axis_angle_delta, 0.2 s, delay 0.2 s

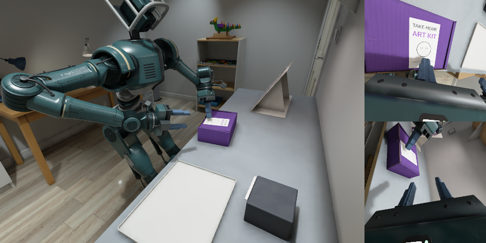R 366 -205 945, 67 72 -20, 26 2 97, 50. L 405 -6 878, 26 -34 -91, -8 -94 33, 0. Base. Camera 640 -808 1278, -38 80 -46, 91 41 -3

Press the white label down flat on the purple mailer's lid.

right position: 0.0 0.0 0.0
left position: -0.3 0.0 -1.3; rotation: 0.57 0.81 0.16 0.1
base: 0.0 0.0 0.0
